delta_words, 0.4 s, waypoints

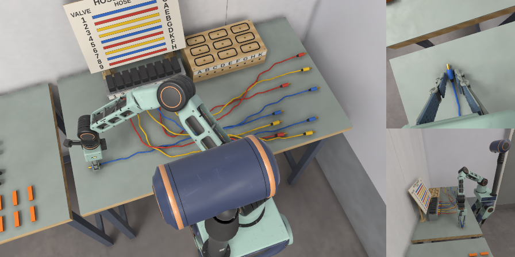R -431 1268 497, -18 98 -7, -30 1 95, 26. Base. Camera 1295, -3 89 45, 100 3 0

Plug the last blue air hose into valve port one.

R right 1 down 5 cw 1 B500500500
